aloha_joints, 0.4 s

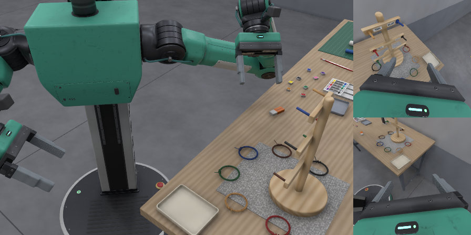R joints 59 25 -32 110 -94 87 -30, 561 -31 1111, 11 78 -62, 98 2 21, 110. L joints -27 66 81 140 -88 97 27, 349 468 1164, 74 -4 -67, -3 -100 3, 87. Torso joints 590. Camera 1062 173 1611, -79 8 -61, 11 99 0
[-0.464, 1.151, 1.422, 2.452, -1.527, 1.699, 0.473, 0.79, 1.028, 0.440, -0.563, 1.915, -1.640, 1.515, -0.518, 1.00, 0.590]

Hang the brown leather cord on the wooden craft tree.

[-0.534, 0.910, 1.454, 2.446, -1.676, 1.748, 0.309, 0.57, 1.029, 0.440, -0.563, 1.914, -1.640, 1.515, -0.518, 1.00, 0.590]
